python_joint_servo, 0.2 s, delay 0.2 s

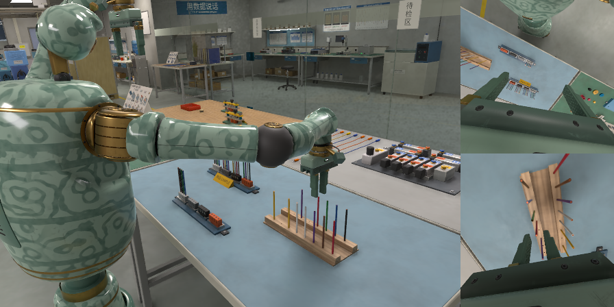R joints 84 54 -81 66 -129 104 83, 552 -447 946, 0 -1 -100, -97 23 0, 26. L joints 152 25 -93 89 -93 141 -162, 333 103 1369, 0 0 -100, 0 100 0, 110. Torso joints 340. Base. Camera -286 -863 1405, 70 63 -34, 66 -75 -6
right.servo_j([1.471, 0.940, -1.420, 1.159, -2.259, 1.814, 1.453])
right.gripper.move(0.026)
left.servo_j([2.650, 0.444, -1.621, 1.557, -1.627, 2.454, -2.836])
left.gripper.move(0.110)
torso.move(0.340)
base.move(0.000, 0.000, 0.000)

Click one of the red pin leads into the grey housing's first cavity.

right.servo_j([1.444, 0.926, -1.414, 1.133, -2.254, 1.782, 1.456])
left.servo_j([2.649, 0.443, -1.621, 1.556, -1.627, 2.454, -2.837])
